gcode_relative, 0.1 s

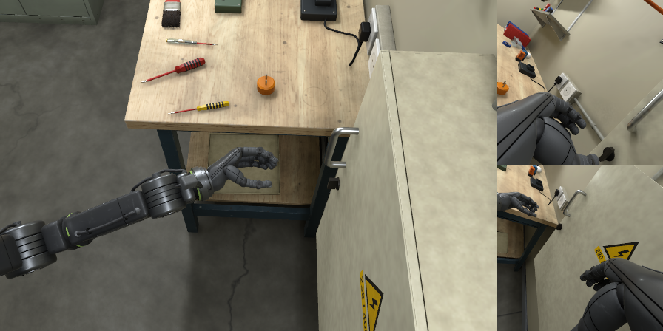R 371 -177 1245, 0 0 -100, 100 0 0, 81, tips 13 -10 103, 18 89 104, 3 90 105, -11 90 102, -24 88 86. L 643 64 1112, 56 -82 -11, -83 -56 -3, 35, tips 12 -16 104, 18 -63 105, 3 -63 105, -10 -64 102, -23 -66 91. Camera 329 -222 1883, 33 36 -87, 74 -67 0

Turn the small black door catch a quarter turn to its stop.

T1 G91 G1 X-0.1 Y-0.6 Z-0.1
T2 G91 G1 X1.4 Y-5.5 Z3.5 A-0.6 B-0.5 C-0.5 S35.2
